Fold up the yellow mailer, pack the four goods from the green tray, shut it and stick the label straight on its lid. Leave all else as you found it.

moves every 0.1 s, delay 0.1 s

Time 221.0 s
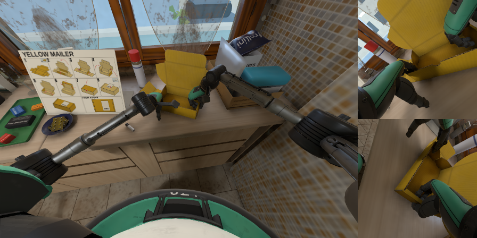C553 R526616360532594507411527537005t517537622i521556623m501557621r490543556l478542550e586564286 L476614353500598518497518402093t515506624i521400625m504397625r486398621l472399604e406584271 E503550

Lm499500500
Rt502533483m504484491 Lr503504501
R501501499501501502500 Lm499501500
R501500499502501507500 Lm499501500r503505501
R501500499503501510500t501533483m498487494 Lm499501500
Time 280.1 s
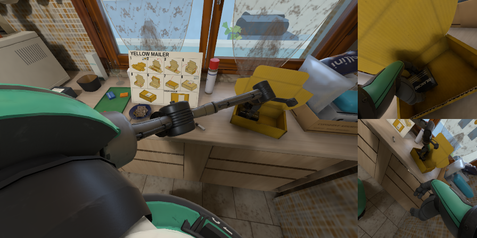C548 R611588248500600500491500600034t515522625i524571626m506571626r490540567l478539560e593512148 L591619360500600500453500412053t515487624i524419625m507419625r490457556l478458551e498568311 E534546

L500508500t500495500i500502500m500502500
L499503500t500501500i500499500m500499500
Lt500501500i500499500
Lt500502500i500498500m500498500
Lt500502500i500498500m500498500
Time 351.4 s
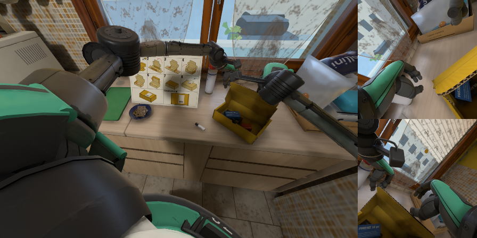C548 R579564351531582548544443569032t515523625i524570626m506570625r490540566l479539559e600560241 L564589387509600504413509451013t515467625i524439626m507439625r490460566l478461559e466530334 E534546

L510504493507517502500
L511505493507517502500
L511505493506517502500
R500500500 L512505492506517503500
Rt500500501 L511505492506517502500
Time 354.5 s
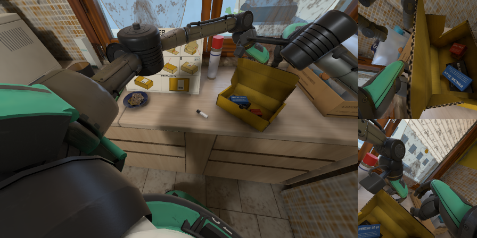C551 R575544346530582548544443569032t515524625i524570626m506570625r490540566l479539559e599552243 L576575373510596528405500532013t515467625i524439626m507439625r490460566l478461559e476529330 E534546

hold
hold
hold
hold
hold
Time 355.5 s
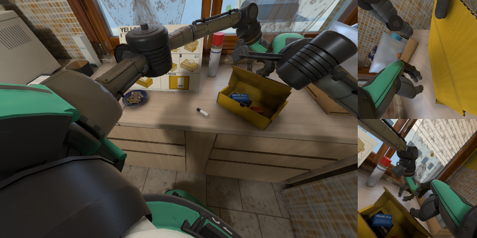C551 R564553338525582552536442574038t515520624i524574626m506574625r490540566l479539559e599560238 L580574372515595527412500547013t515467625i524439626m507439625r490460566l478461559e484531327 E534546

R480543485t500494500i500502500m500502500e498518490 L512504496501513499500
R486543489t500490500i500505500m500505500e498518489 L513515491501509500500
R490542492501500499500t501492501e497519488 L514528487
R494539494503500498500t501492501e498517488 L510535486
R496534496504500498500 L505532488
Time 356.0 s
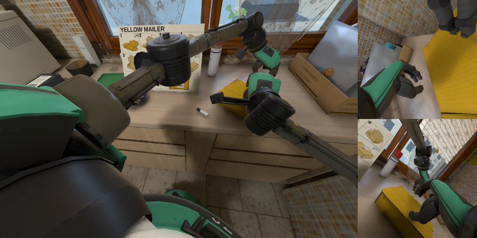C551 R557574332526580554535440572052t515512624i524579626m506579625r490540566l479539559e598568232 L587584367519595526419500558013t515467625i524439626m507439625r490460566l478461559e493535322 E534546

R499526499505500498500 L500523492
R501521500506499497500t500499500 L498515494
R504516502507500497500 L499507497
R506514504506500497500t501500500
R508510506505500498500 Li500499500
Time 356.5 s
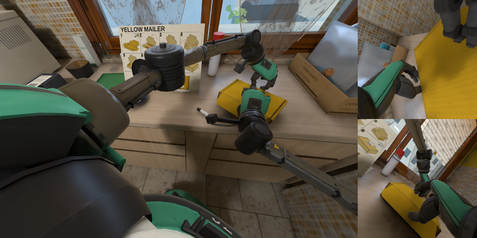C551 R557582333529573562532432566052t514512624i524579626m506579625r490540566l479539559e598573228 L587590364519594527419500558013t514468625i524440625m507439625r490460566l478461559e490539324 E534546

R509507507503500498500t501500500
hold
Rt501502501
Rt500503501 Lt502501500
Rt500504501
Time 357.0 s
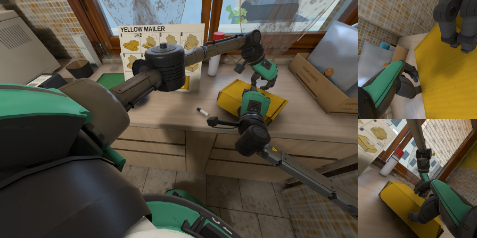C551 R559583334530572563531430565054t515510625i524579626m506579625r490540566l479539559e598573227 L587590364519594527419500558013t514467624i523439625m507439625r490460566l478461559e490539324 E534546

Rt500505500
R506503505502500499500t500505500 Lt502501500i500498500
R508503507t500506500
R510502508503501498500t500507500
R510500508504501498500 L500502499t503501500i501498500
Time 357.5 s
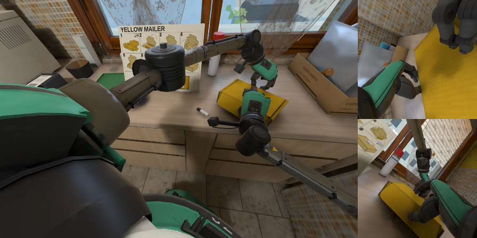C551 R560583334530571564530429564055t516510625i524579626m506579625r490540566l479539559e598573227 L587590364519594527419500558013t513467624i523439625m507439625r490460566l478461559e491539324 E534546

R510495508t499509499
R510489508504501498500t498512499e504493502
R510481508t497514499 Lt505502501
R510477507t496514499 Li502498501
R511477508502500498500t496512499
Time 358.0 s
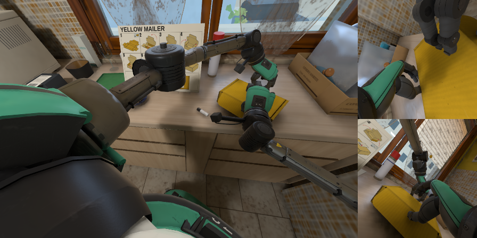C551 R563577337532568566530427561046t516518624i524579626m506579625r490540566l479539559e600571227 L587590364519595527419500558014t515468624i524438625m507439625r490460566l478461559e490539323 E534546

R509481507 Li501499501
R507487506503500499500t499500500
R506493505503500499500t499497501 Li500501500
R506498505t500495501 Li499501500
R505501504501500499500t500494501 L499501500
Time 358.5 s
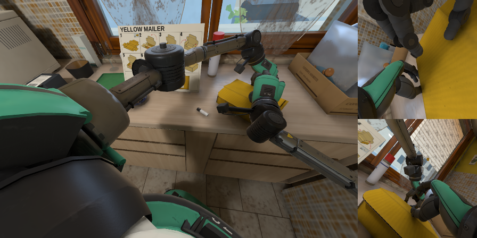C551 R566571340533565569528424558043t513521624i524579626m506579625r490540566l479539559e601569228 L587590364519594527419500558015t516468625i525437626m507439625r490460566l478461559e490539324 E534546

Rt501494500 Lt502500500i499501500
R501501501t501494500
Rt501494500
Rt501494500 Lt501500500
hold
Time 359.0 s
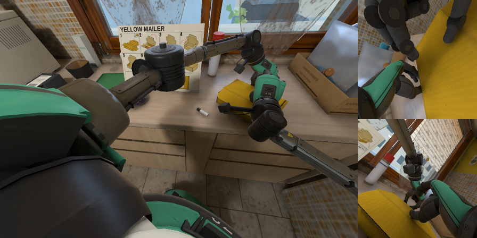C551 R567571340533564569528423558048t515516624i524579626m506579625r490540566l479539559e601569228 L587591364519594527419500558014t516468624i524438626m507439625r490460566l478461559e490539324 E534546

Rt500496500
Rt500496500
hold
hold
hold
R500497500498501501500t500505501i500494500m500494500 Lt501500501
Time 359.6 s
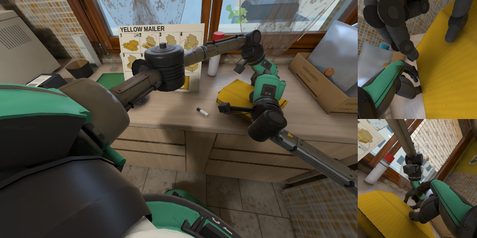C551 R567571340533564569528423558051t515513624i524579626m506579625r490540566l479539559e601569228 L587591364519595527419500558014t516468624i524438626m507439625r490460566l478461559e490539324 E534546

R500493500495501502500t500512501i500489500m500489500
R500488500494501503500t500512500i500487500m500488500e502489508
R499486499494501503500t500512500i500487500m500488500 Lt501500500
R495487496494501503500t500512500i500494500
R491490493493501503500i500493500m500494500 Lt501500499i500501499
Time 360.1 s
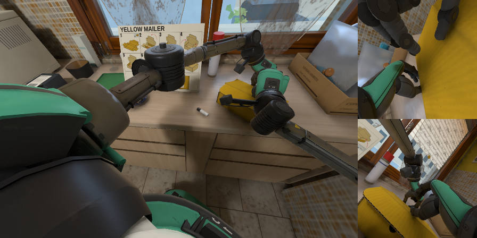C551 R567567340532571563532430564022t515527625i524564626m506565626r490540566l479539559e601565231 L587591364519595527419500558014t515468625i524438626m507439625r490460566l478461559e490539324 E534546

R488494490493501503500t500504500m500496500
R486497488493501503500t501502499i500496499m500497499
R484501486494501504500i500499500m500498500 Lt501500500i500499500
R484503486494501504500
R484503486494501503500i500501500e496500506 Li500499501
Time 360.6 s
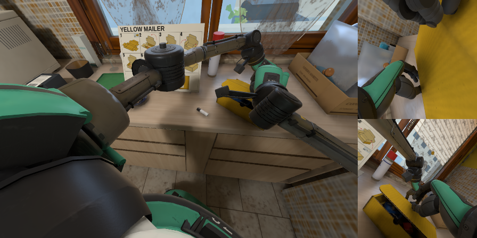C551 R560566334528580554537439570009t515536624i524559626m506559625r490540566l479539559e599565234 L587591364519595527419500558013t515467624i524439625m507439625r490460566l478461559e490539324 E534546

R484502486493500503500t500498501
R487501488493500503500
R490501490494501503500
R494500494496501502500 Lt501501501
Li500501499
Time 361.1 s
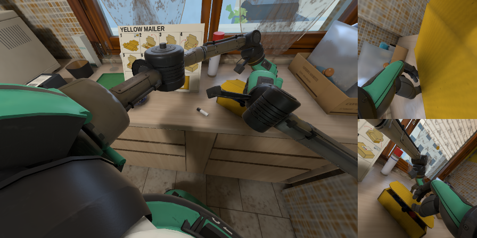C551 R553567327524586545540449576010t515534624i524560625m506559626r490540566l479539559e597565237 L587591364519595527419500558014t515467624i524438626m507439625r490460566l478461559e490539324 E534546

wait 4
R501500501t499500500
Lt501500499
R501500501
Li501500501
Rt500501500 Lt502501500
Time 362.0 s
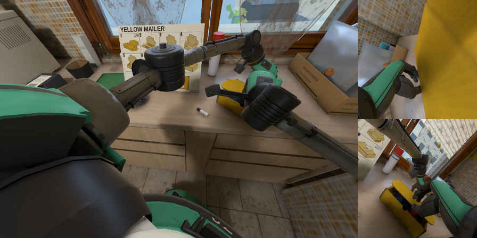C551 R553567327523587544541450577011t515534625i524560625m506559626r490540566l479539559e597565237 L587591364519595527419500558013t515467624i523439625m507439625r490460566l478461559e490539324 E534546

hold
R500505499502500499500
R499512498505500497500t499502499
R499515498507500496500 Lt501502501i499500499
R502509500508500496500
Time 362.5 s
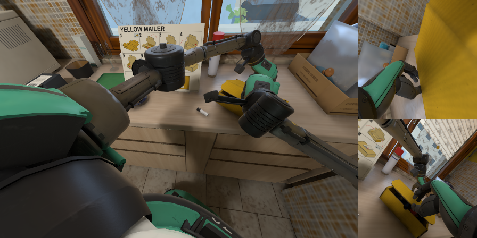C551 R553571327526583549539445574010t515534624i524560625m506559626r490540566l479539559e597567235 L587591364519595527419500558014t515468624i524439626m507439625r490460566l478461559e490539324 E534546

R504505503508500496500 Li499500499
R506505505508501496500
R507507507509502495500e501502497
R508508508511504493500t499504499e499503498
R508508509513506492500e496505501 Lt503501501i501500501
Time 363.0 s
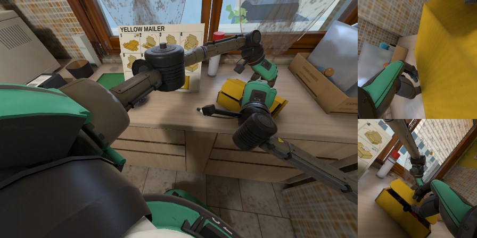C551 R556573329534573560536431563012t515532625i524560625m506559626r490540566l479539559e598569233 L587591364519595527419500558014t514468624i523439625m507439625r490460566l478461559e490539324 E534546

R508508510513508492500t499505499
R507507509510507493500t499506499 Lt503500500
R505504506506504496500t500508499m500502501 Lt504500500
Rt501509498
Rt502510498m500504502 Lt504500500
